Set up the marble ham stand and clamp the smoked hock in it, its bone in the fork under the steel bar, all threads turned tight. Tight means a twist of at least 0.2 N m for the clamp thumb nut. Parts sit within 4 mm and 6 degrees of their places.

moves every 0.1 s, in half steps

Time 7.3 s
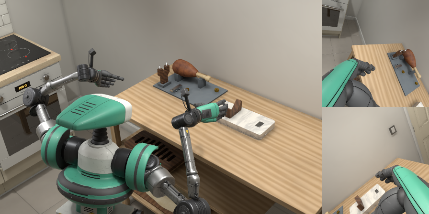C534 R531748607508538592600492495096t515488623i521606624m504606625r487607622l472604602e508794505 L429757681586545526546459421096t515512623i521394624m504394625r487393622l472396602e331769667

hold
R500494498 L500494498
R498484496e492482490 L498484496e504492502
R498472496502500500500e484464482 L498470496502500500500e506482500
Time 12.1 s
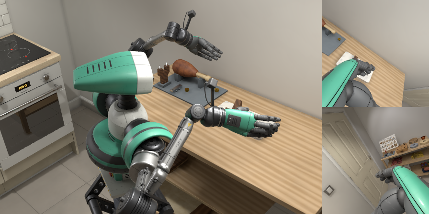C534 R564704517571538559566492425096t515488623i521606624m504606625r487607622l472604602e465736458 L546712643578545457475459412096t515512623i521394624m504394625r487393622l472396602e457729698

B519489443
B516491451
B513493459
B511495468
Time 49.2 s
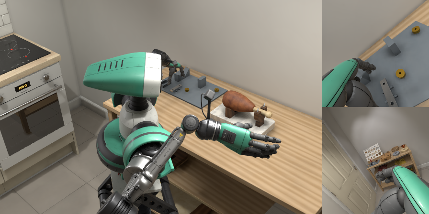C534 R561704496581538545552492415096t515488623i521606624m504606625r487607622l472604602e452736454 L497816775500600500429500429096t515512623i524395625m506394626r489461571l479461563e423768696

Lr501500498l500500498
Lr501500498e506514498
L498500502r500500498l501500498e512532492
Lr500499497l500500498e520544490
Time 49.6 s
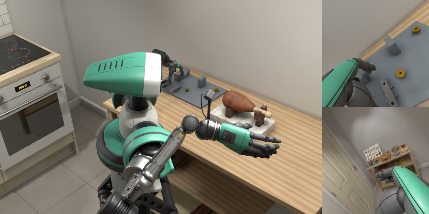C534 R561704496581538545552492415096t515488623i521606624m504606625r487607622l472604602e452736454 L497816775500600500429500429096t515512623i524395625m506394626r490461568l479461561e425771695

Lr500500498e524548488
Lr500499499e528546488
Le532544488
Le536544486
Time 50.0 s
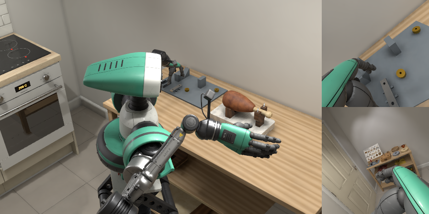C534 R561704496581538545552492415096t515488623i521606624m504606625r487607622l472604602e452736454 L497816775500600500429500429096t515512623i524395625m506394626r490460567l478461560e431782692

L498500500e540542485
Le544538485
Le548534485
Le542526487
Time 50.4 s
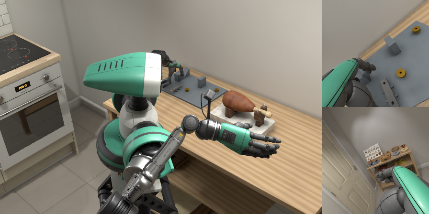C534 R561704496581538545552492415096t515488623i521606624m504606625r487607622l472604602e452736454 L497816775500600500429500429096t515512623i524395625m506394626r490460567l478461560e440790689

hold
hold
hold
L500518500t500499500i500501500m500501500
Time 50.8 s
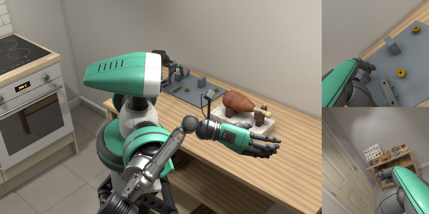C534 R561704496581538545552492415096t515488623i521606624m504606625r487607622l472604602e452736454 L497816775500600501429500429096t515512623i524396625m506394626r490460567l478461560e443792688

L502538502500498500500i500501500
L502550502i500499500
L502550502
L500542500
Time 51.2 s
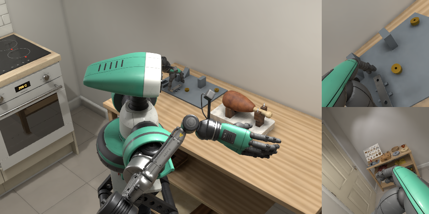C534 R561704496581538545552492415096t515488623i521606624m504606625r487607622l472604602e452736454 L498826775500600500430500429096t515511623i524397625m506395626r490460567l478461560e443794686

L500532500
L500518500
hold
hold
Lt500493501i500502500m500502500
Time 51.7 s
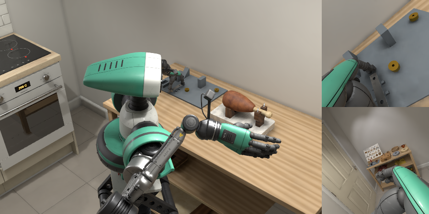C534 R561704496581538545552492415096t515488623i521606624m504606625r487607622l472604602e452736454 L498830775500600500430500429096t515511623i524397625m506395626r490460567l478461560e444795685

Lt500490501i500504500m500504500
Li500503500m500504500
Lt500494500i500499499m500504500
Lt500499500i501493498m500504500
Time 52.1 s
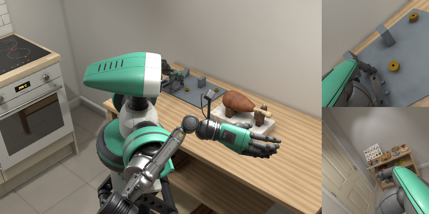C534 R561704496581538545552492415096t515488623i521606624m504606625r487607622l472604602e452736454 L498830775500600500430500429085t515501624i523403627m506400625r490460567l478461560e444795685

Lm500504500
Lm500505500
Li500496499m500505500
Lm500505500
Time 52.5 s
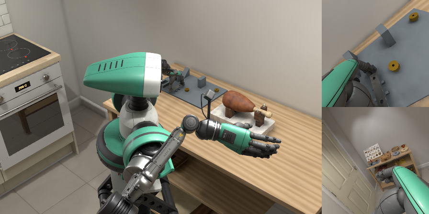C534 R561704496581538545552492415096t515488623i521606624m504606625r487607622l472604602e452736454 L498830775500600500430500429086t515502624i524397625m506405625r490460567l478461560e444795685

Lt500493501i499500500m500501500r500500499l501500499
Lt500486501i500505501m500503500r500500497l501499498
Lt500481501i500507502m500506500l501500497
Lt500485501m500508500r500500497l501500497
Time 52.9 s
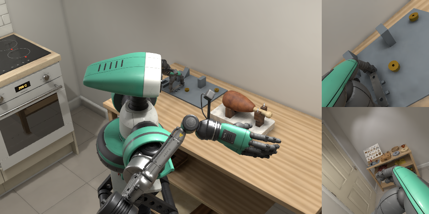C534 R561704496581538545552492415096t515488623i521606624m504606625r487607622l472604602e452736454 L498830775500600500430500429080t516497625i524401626m506403625r490460564l479461557e444795685

Lt499487500i500505501m500512500r500500497l501500497
Lr500500497
Lr500500497l500500498
Lt500486500i500503501r500500497l500500498
L500496498
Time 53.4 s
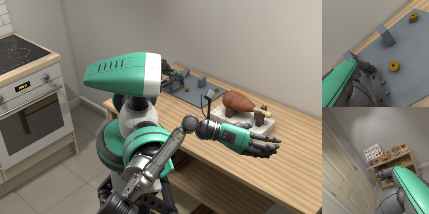C534 R561704496581538545552492415096t515488623i521606624m504606625r487607622l472604602e452736454 L498830775500600500430500429080t515498625i524402627m506404626r491460560l479461554e444795685

L502478496r500499497l500499498
L506458492
L524440478
L541434459r499499499l500499499
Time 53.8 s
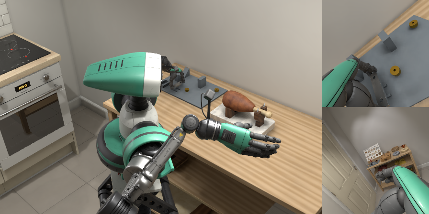C534 R561704496581538545552491415096t515488623i521606624m504606625r487607622l472604602e452736454 L500822773500600501430500429080t515498625i524402627m506404626r491459557l479460552e443794686

L551432449
L553432445
L555432443498498500500r500499499l500499499
L557432443
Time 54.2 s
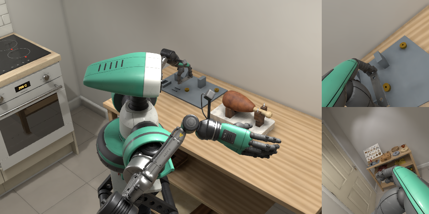C534 R561704496581538545552492415096t515488623i521606624m504606625r487607622l472604602e452736454 L511807761500600500430500428080t515498625i524402627m506404626r490458556l478459551e445794686

L559436443
L561442439
L563450435
L565458433500500500500
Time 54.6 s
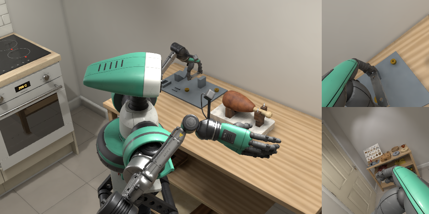C534 R561704496581538545552492415096t515488623i521606624m504606625r487607622l472604602e452736454 L523796750500600500431500428080t515498625i524402627m506404626r490458556l478458551e451792689

L567466433
L569474431
L571482429
L573488427498498500500
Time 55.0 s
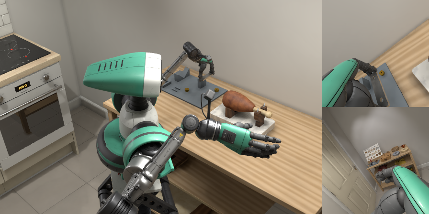C534 R561704496581538545552492415096t515488623i521606624m504606625r487607622l472604602e452736454 L540789732499600501431500428080t515498625i524402627m506404626r490458556l478458551e459789690

L573494427
L573498427
L573500427
L573498427
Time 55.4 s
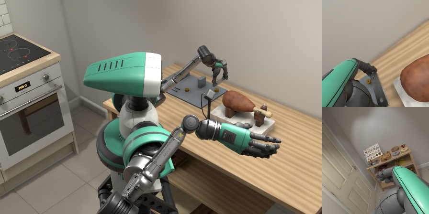C534 R561704496581538545552492415096t515488623i521606624m504606625r487607622l472604602e452736454 L556788716499600500432499427080t515498625i524402627m506404626r490458556l478458551e471788688

L571498427
L571500427
L573500427
L573500427500498500500
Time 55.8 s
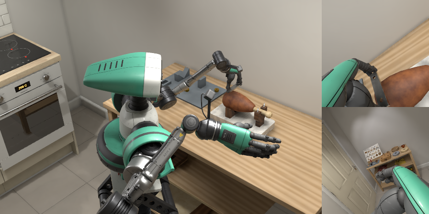C534 R561704496581538545552492415096t515488623i521606624m504606625r487607622l472604602e452736454 L572788700499600500432499427080t515498625i524402627m506404626r490458556l478458551e485787682

L573502427
L571506429
L565516433
L559522439
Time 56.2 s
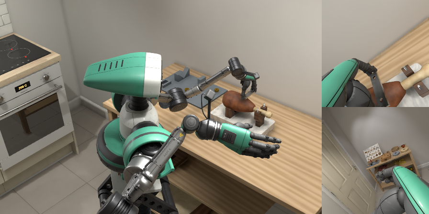C534 R561704496581538545552492415096t515488623i521606624m504606625r487607622l472604602e452736454 L587790684499600500432499426080t515498625i524402627m506404626r490458556l478458551e498785673

L545522455
L530518470
L514510484
hold
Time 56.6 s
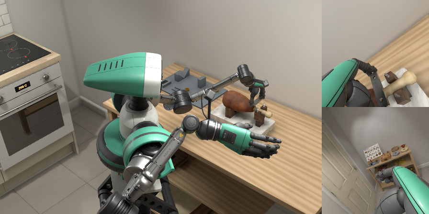C534 R561704496581538545552492415096t515488623i521606624m504606625r487607622l472604602e452736454 L595794677499600500432499427080t515498625i524402627m506404626r490458556l478458551e503784667

Li499503500m501511499r500499500
hold
L500500500
L510500490500500498500
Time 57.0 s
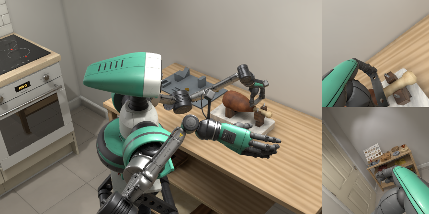C534 R561704496581538545552492415096t515488623i521606624m504606625r487607622l472604602e452736454 L595794677499600500432500427080t515499624i523403627m506405625r490457556l478458551e503784667

L518502478500500496500i499501500m500509500
L520500472
L518500476498502498500
L510502488
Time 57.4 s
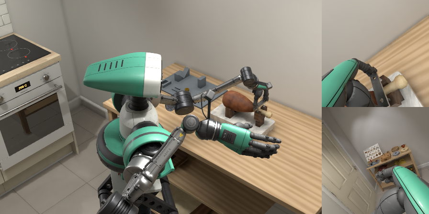C534 R561704496581538545552492415096t515488623i521606624m504606625r487607622l472604602e452736454 L599794672501600500432500427080t515499624i523403627m506405625r490457556l478458551e505784664

L502506500500500498500
L500508506
L500506506
L500508502
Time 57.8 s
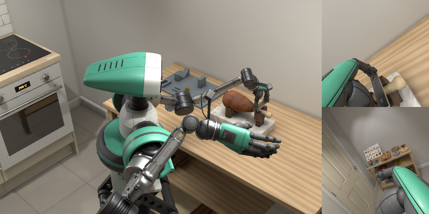C534 R561704496581538545552492415096t515488623i521606624m504606625r487607622l472604602e452736454 L599796672502600499432501427080t515499624i523403627m506405625r490457556l478458551e505784664

L498508500
L498506498
hold
L500506500
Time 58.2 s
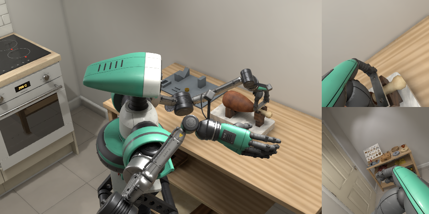C534 R560704496581538545552492415096t515488623i521606624m504606625r487607622l472604602e452736454 L599797672502600500432502427080t515499624i523403627m506405625r490457556l478458551e504785664

hold
L498504500
L494494504
L490484510
L482482518498500498500
